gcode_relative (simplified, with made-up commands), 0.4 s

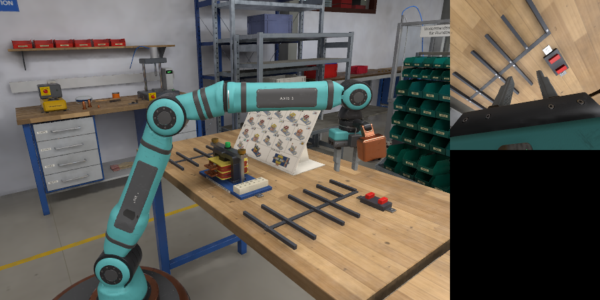R 551 -610 129, 0 1 -100, 76 -65 -1, 48. Base. Camera -372 -957 495, 69 65 -31, 67 -74 -3

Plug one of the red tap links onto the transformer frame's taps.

G91 G1 X45.8 Y-44.0 Z-44.4 A-0.1 B0.3 C19.0 S47.6
